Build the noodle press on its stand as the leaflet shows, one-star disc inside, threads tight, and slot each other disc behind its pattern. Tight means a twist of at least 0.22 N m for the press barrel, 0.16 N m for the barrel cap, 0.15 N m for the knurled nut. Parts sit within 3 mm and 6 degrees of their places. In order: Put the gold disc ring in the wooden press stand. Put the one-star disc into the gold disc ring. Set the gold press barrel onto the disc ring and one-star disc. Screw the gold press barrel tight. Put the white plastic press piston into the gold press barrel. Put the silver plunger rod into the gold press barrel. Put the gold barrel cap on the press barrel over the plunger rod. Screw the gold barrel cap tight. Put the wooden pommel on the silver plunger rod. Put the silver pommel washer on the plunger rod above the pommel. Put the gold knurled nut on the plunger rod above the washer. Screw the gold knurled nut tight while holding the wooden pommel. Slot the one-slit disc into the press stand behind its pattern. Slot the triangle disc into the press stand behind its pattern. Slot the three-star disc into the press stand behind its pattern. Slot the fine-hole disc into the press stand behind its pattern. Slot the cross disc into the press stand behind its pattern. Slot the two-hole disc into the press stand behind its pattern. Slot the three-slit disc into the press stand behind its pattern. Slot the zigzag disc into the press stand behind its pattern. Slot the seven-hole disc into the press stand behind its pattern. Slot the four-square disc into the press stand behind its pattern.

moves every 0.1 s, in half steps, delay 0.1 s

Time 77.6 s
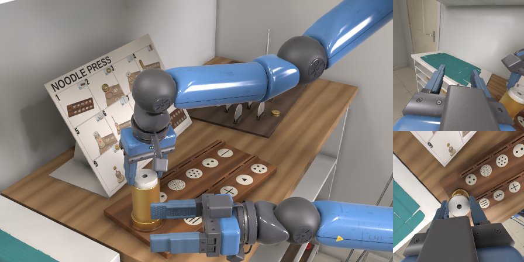C531 R472635429485595527588500548050e550580452 L481621375400500491491500600063e619625387

hold
hold
hold
hold
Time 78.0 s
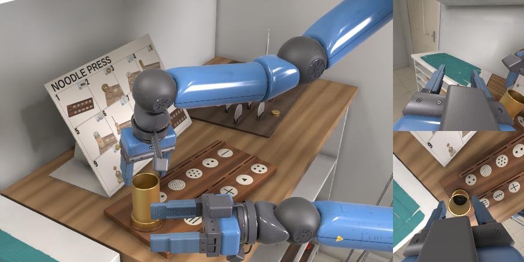C531 R472635429485595527588500548065e550580452 L481621375400500491491500600063e619625387

hold
R506484514
R513472533500502500497
R526478564499504501500
R535488589499506504500
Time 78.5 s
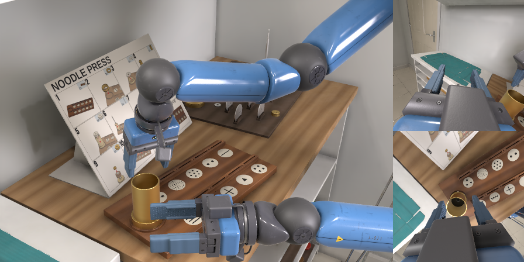C531 R474631434485595526588501547065e552584454 L481621375400500491491500600063e619625387

R543496604499506507496
R544496610499506510496
R545494614498508511500
R544494615499508513500
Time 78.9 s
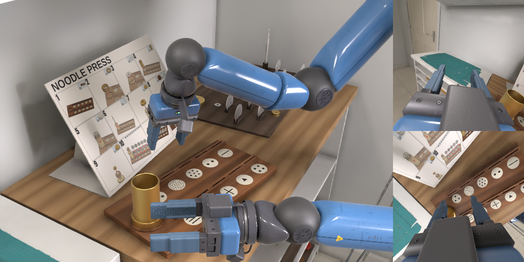C531 R483630456479595525590508543058e562602467 L481621376400500491491500600063e619625387

R544494615501508514500
R545494617502508513496
R545494617502506510500
R545494617503506508500
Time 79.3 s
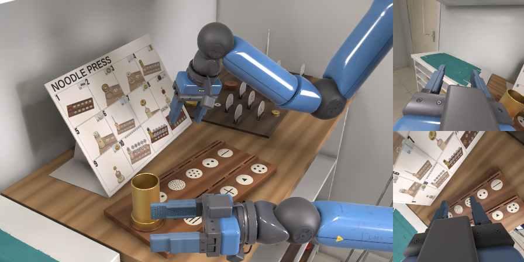C531 R493628481471592526591518538054e575614480 L481621375400500491491500600063e619625387

R547496615504508504500
R547496615507508501496
R548494617507508498500
R548494617507508498500
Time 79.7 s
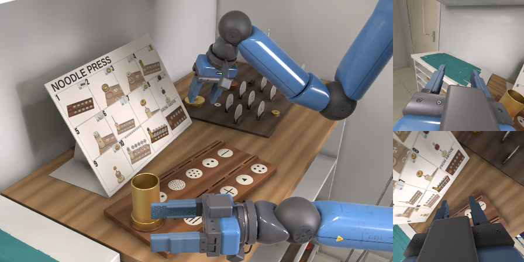C531 R503627506470590530592519534050e585620489 L481621375400500491491500600063e619625387

R548494617507508498500
R548494617506508497496
R548494617504508496500
R548494617504508493500
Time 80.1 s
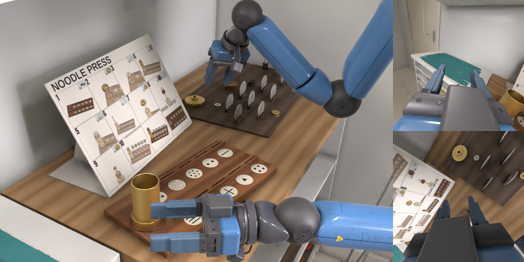C531 R513626532473590535594517530046e591622497 L481621375400500491491500600063e619625387

R549494615502508491500
R549494615502508491496
R549494615501506493500
R549494612501506493500
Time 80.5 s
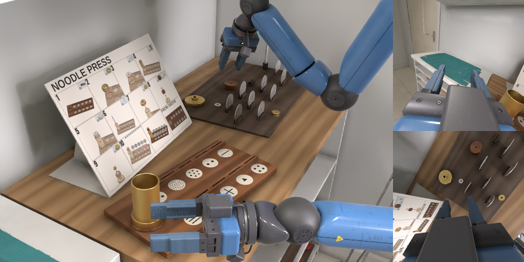C531 R524625557480591537596511525042e591621505 L481621375400500491491500600063e619625387

R548494614500508492500
R549494615498508493496
R548494614498508493500
R549494612498508493500
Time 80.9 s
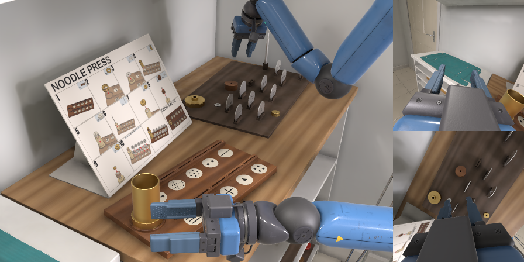C531 R534624578486592536598507521038e590618516 L481621375400500491491500600063e619625387

R549494612495506493500
R551494611493506493496
R549494609493506493500
R548494611494506495500
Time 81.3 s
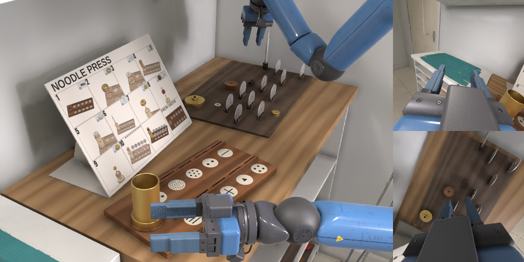C531 R546623606493594532599502515034e589612531 L481621375400500491491500600063e619625387

R548492614497508497500
R546492612500508500496
R546492612501506499500
R546492612501506499500
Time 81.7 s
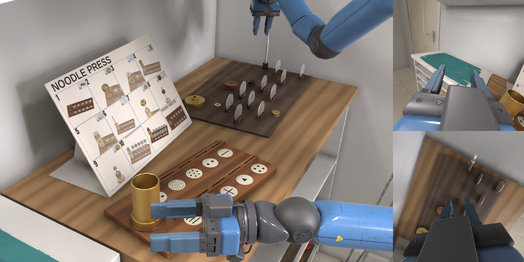C531 R556621631497595530599500510030e590602547 L481621375400500491491500600063e619625387

R543492607503506500500
R540494596501506501500
R527504568501504501500
R513514536
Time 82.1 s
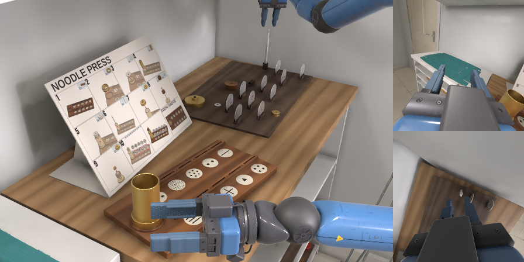C531 R566620653498595530600500506030e593587562 L481621376400500491491500600063e619625387

R502516513
hold
hold
hold
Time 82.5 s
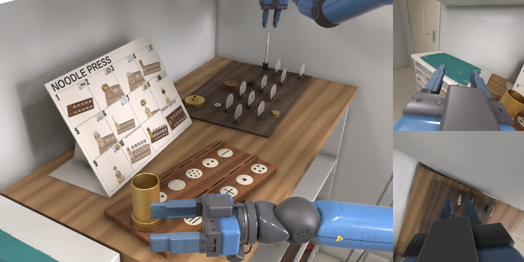C531 R567623656498595530600500506030e594584564 L481621375400500491491500600063e619625387

hold
hold
hold
hold
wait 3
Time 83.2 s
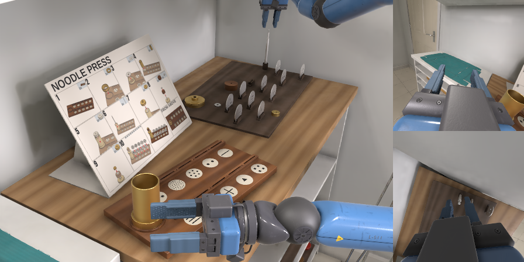C531 R567623655498595531600500506030e594584564 L481621375400500491491500600063e619625387

hold
R500512497
R498526496
R498536496
R500540497
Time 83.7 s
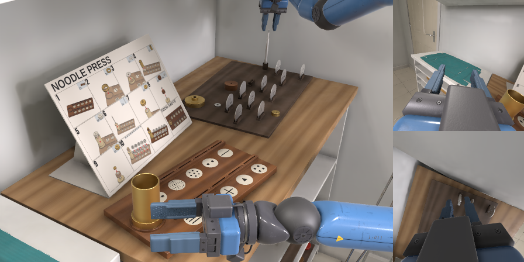C531 R567627655498595530600500506030e594585563 L481621375400500491491500600063e619625387

R501548499
R500550500
R500544500
R500534500
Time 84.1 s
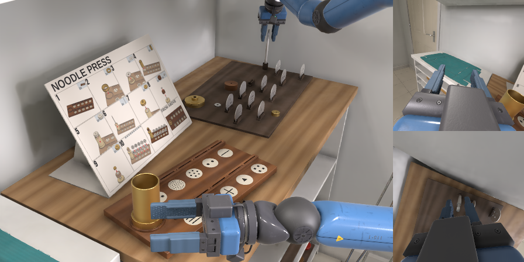C531 R567637655498595530600500505030e595587562 L481621375400500491491500600063e619625387

R500520500
hold
hold
R500498500500500500470
hold
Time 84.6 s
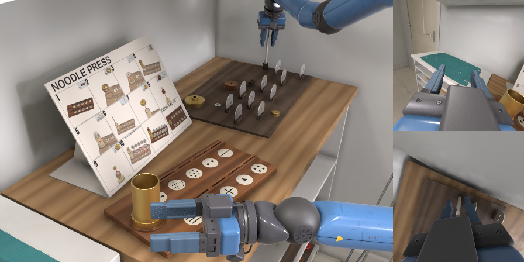C531 R567641655498595530600500505030e595588562 L481621375400500491491500600063e619625387

hold
hold
hold
hold
hold
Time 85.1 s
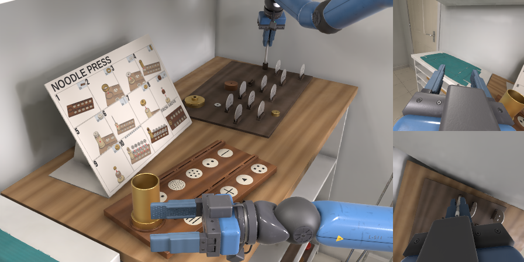C531 R567641655498595530600500505010e595588562 L481621375400500491491500600063e619625387

hold
R500460500
R497426494
R482440473
R465474446500498500500
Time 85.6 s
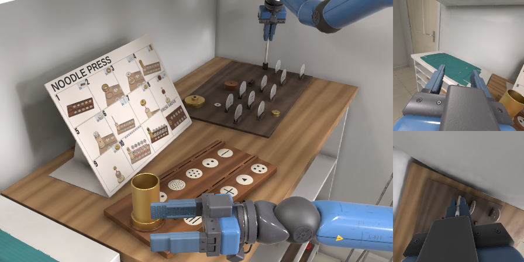C531 R566633655498595531600500505010e594587562 L481621376400500491491500600063e619625387

R445490423500494500500
R433490407500494500500
R429490397499494499500
R429488397499494499500
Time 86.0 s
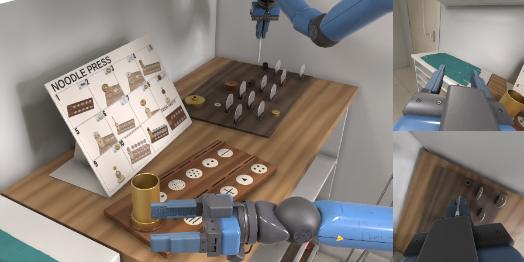C531 R557629642497595531600501508010e590597552 L481621375400500491491500600063e619625387

R429488397499494499500
R429488397497494500500
R429488397499494501500
R429490397500494500500
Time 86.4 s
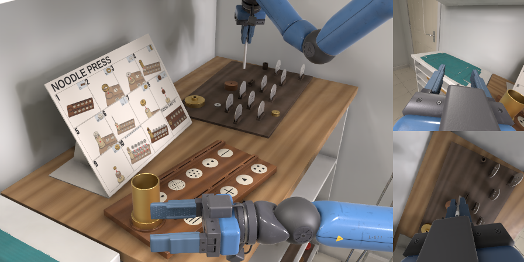C531 R540626617496595530599500513010e584604540 L481621375400500491491500600063e619625387

R429490397499494499500
R431488397500494500500
R434486397500494503500
R436488395502494504500
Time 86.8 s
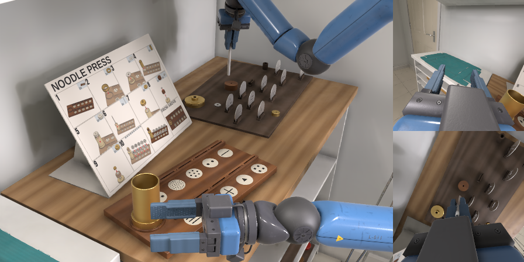C531 R524624595495595531598500518010e578607529 L481621375400500491491500600063e619625387

R437488397505492507500
R438486395506492511500
R443486394505494513500
R444486392505494513500
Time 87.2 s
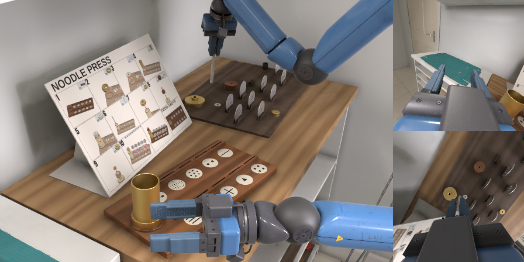C531 R510621572488593533597504523009e575610518 L481621375400500491491500600063e619625387

R448488391503494511500
R451488391500494508500
R455488389499492507500
R456486387499492507500
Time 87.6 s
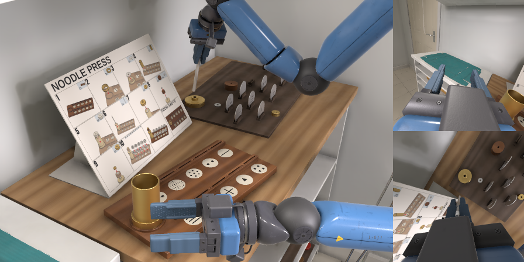C531 R498618548479591535595512527009e572612507 L481621375400500491491500600063e619625387

R459488387498494509500
R462486384498494509500
R463486383498492509500
R466488383496492507500
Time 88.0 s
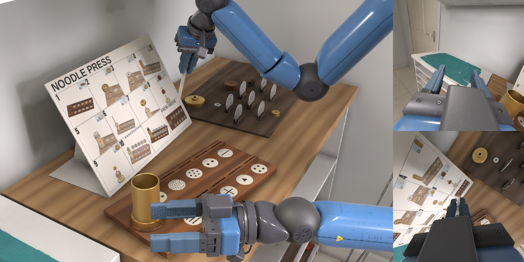C531 R490616526473590533593517531009e569611496 L481621375400500491491500600063e619625387

R470488381496492507500
R474486379496492507500
R476486378493494505500
R479488378493494502500
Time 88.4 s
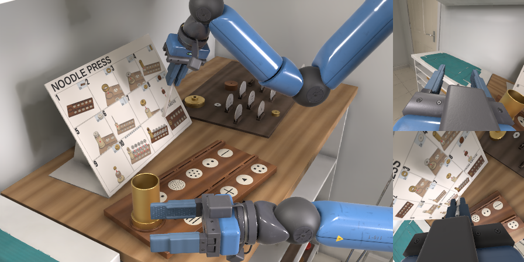C531 R482613496465589529590523537009e566609486 L481621375400500491491500600063e619625387

R479488378494492500500
R480488379496492499500
R481488378498494490500
R484488378501494482500
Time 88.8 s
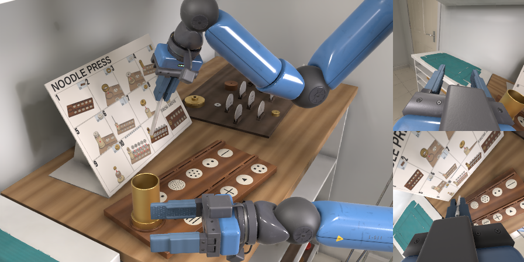C531 R478611473464590524588525540009e562604474 L481621375400500491491500600063e619625387

R486488379502492477500
R486488382503492479500
R486488393505494480500
R489490409506494481500
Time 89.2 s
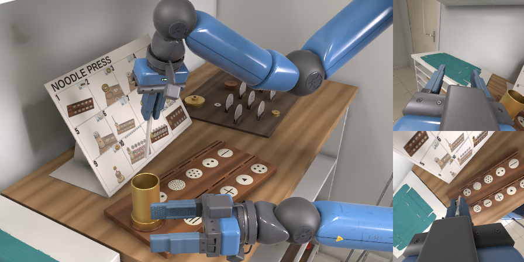C531 R474609443477594525589510545010e552588459 L481621375400500491491500600063e619625387

R493502439504496487500
R496516469
R498516490
hold
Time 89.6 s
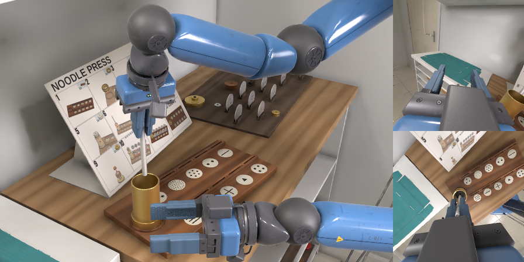C531 R472609428486595527588499547009e548574450 L481621375400500491491500600063e619625387

hold
hold
hold
hold
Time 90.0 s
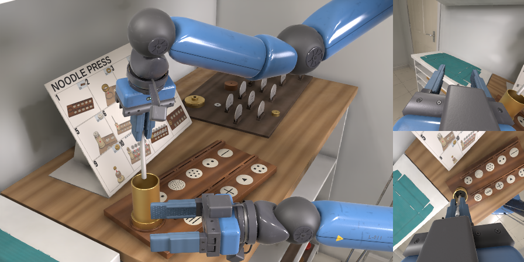C531 R472610428486595527588500547009e548574450 L481621375400500491491500600063e619625387

hold
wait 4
R501498501
hold
hold
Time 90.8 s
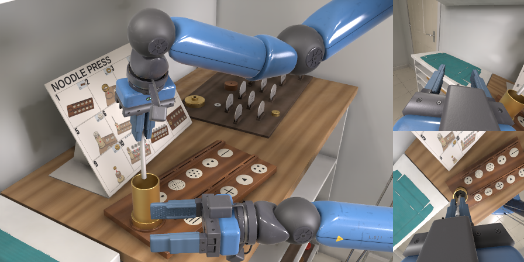C531 R472610428486595527588500547009e548574450 L481621375400500491491500600063e619625387

hold
R506520500499500504500
R511542499496500510500
R514552502495500514500
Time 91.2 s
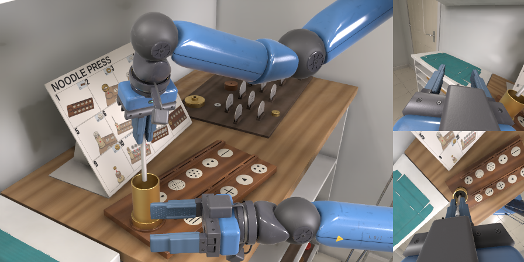C531 R473613428484595526588502547009e549576451 L481621375400500491491500600063e619625387

R513550504495500514500
R512550505494500513500
R510546504495500512500
R506540503
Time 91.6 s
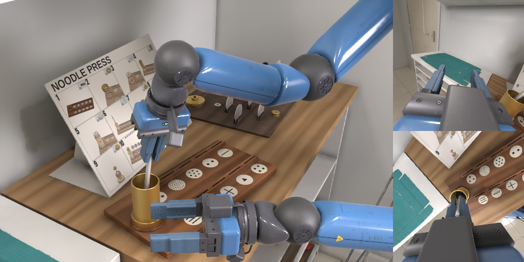C531 R475623429475594523587512547009e556590454 L481621375400500491491500600063e619625387

R501532501499500501500
R500518500499500501500
hold
hold
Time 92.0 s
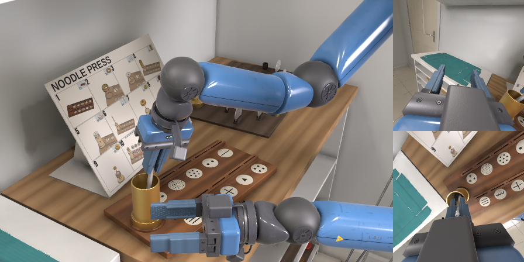C531 R476630429472594521587516547009e560594456 L481621375400500491491500600063e619625387

hold
R500500500
R500504500
R500504500
R503504500
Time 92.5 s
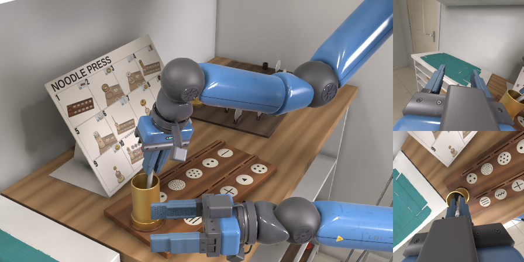C531 R476631429472593521587516547009e560594456 L481621375400500491491500600063e619625387

R504502501
R504502501501500499500
R501500501501500496500
R499498499502500491500
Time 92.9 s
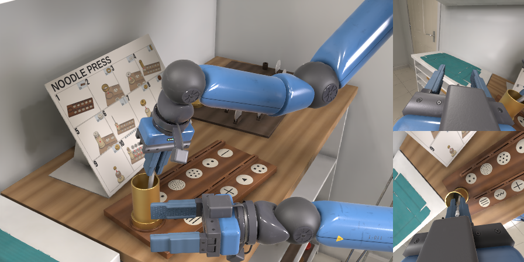C531 R476632429472594522587515547009e560595456 L481621375400500491491500600063e619625387

R494500497504500490500
R494500497504500490500
R494500497504500490500
R494500497505500491500
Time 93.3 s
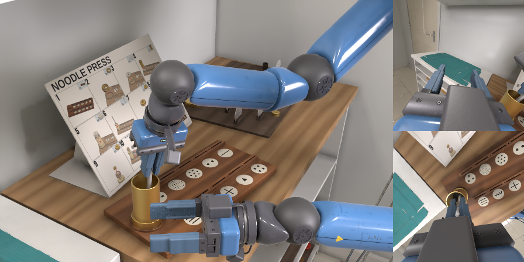C531 R475632429479595524588508547009e556590454 L481621375400500491491500600063e619625387

R494500497504500493500
R494502497503500494500
R493504496503500494500
R494504497501500496500
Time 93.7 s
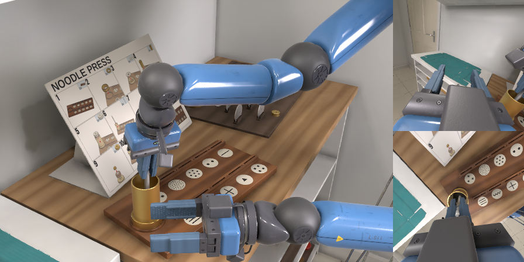C531 R473632428483595527588502547009e552583452 L481621375400500491491500600063e619625387

R497506497
R500508500
R500510500
R500510500
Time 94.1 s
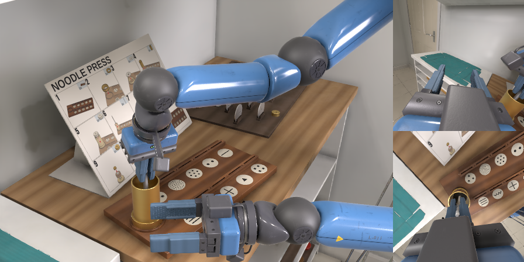C531 R473634428485595527588500547009e551580452 L481621375400500491491500600063e619625387

hold
hold
R500500500500500500518
hold
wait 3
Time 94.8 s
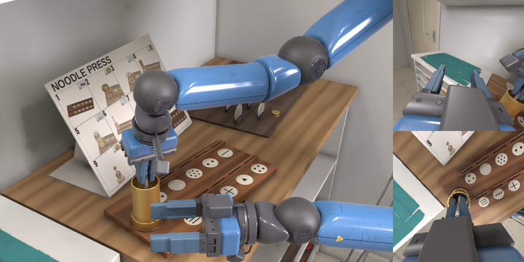C531 R473635428485595527588500547009e551580452 L481621375400500491491500600063e619625387

hold
hold
hold
hold
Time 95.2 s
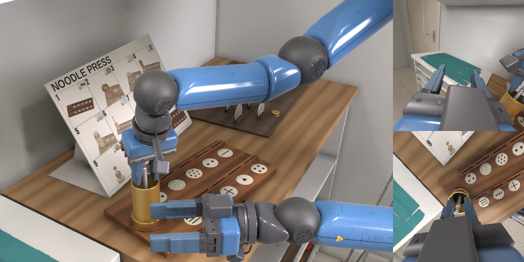C531 R473635428485595527588500547027e551580452 L481621375400500491491500600063e619625387

R501470499
R501440499
R500422500
R500416503500498500500
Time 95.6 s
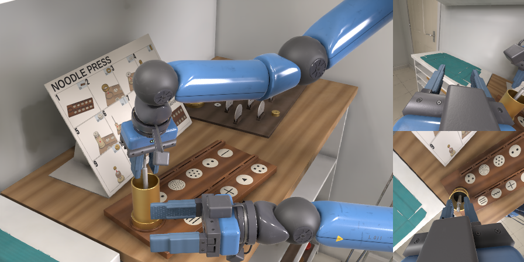C531 R473631428485595527588500547027e551580451 L481621375400500491491500600063e619625387

R500420506496498510500
R503432511492496520503
R513452525493484523500
R522468539494472524507
